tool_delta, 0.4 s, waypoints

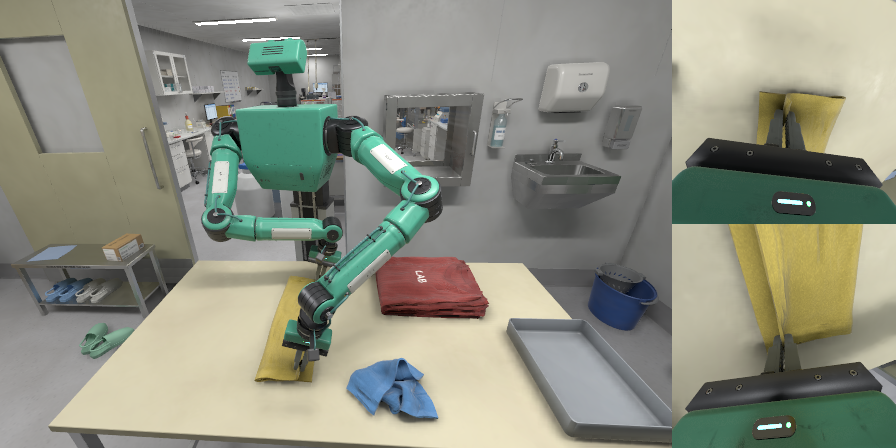R -85 652 941, -26 96 2, -96 -26 7, 4. L -116 652 561, -28 96 1, -96 -28 7, 6. Base. Camera 679, -2 42 91, 100 4 0

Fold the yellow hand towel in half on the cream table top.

R499496495513501499518 L501497497513500501518 B500500500
